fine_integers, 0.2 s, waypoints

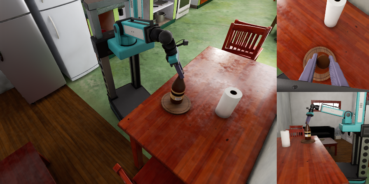R 645 62 1065, 30 32 -90, 73 -68 0, 33. Camera 1172 -548 1711, -61 34 -72, 53 85 -5
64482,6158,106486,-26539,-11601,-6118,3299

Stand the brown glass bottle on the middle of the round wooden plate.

64375,6182,106074,-26533,-11600,-6135,26
